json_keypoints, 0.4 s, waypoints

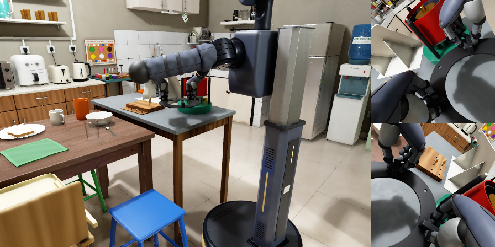R 451 76 935, -6 3 -100, 99 10 -6, 6, tips 15 36 124, 20 57 125, 4 58 125, -12 52 122, -28 54 109. L 516 228 935, -6 3 -100, -59 81 6, 6, tips 15 -37 124, 21 -58 125, 3 -59 125, -12 -53 122, -28 -55 109. Base. Camera -681 945 1248, 77 -56 -32, -59 -81 0
{"right": {"points": [458.0, 72.2, 1055.0, 437.4, 75.0, 936.0, 463.7, 77.7, 934.5], "thumb": [14.9, 36.2, 124.1], "index": [20.0, 57.4, 125.4], "middle": [3.6, 57.9, 125.1], "ring": [-12.5, 52.3, 121.9], "little": [-28.0, 54.1, 108.8]}, "left": {"points": [523.4, 225.4, 1054.9, 508.5, 239.1, 935.9, 524.1, 217.8, 934.5], "thumb": [14.8, -37.0, 123.9], "index": [21.2, -58.2, 125.1], "middle": [3.3, -58.6, 125.1], "ring": [-12.4, -53.2, 121.6], "little": [-28.0, -54.9, 108.8]}, "base": [0.0, 0.0, 0.000]}

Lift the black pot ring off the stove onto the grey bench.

{"right": {"points": [449.7, 86.4, 970.8, 432.3, 89.3, 851.7, 452.1, 91.5, 850.6], "thumb": [18.5, 61.7, 113.0], "index": [19.7, 42.0, 119.4], "middle": [4.7, 49.6, 122.0], "ring": [-12.5, 52.2, 121.9], "little": [-27.8, 54.4, 108.8]}, "left": {"points": [513.3, 239.8, 970.7, 500.3, 251.0, 851.5, 512.1, 234.9, 850.3], "thumb": [18.1, -62.6, 112.3], "index": [20.2, -43.6, 119.2], "middle": [4.3, -48.7, 121.1], "ring": [-12.4, -53.1, 121.6], "little": [-27.9, -54.8, 108.8]}}
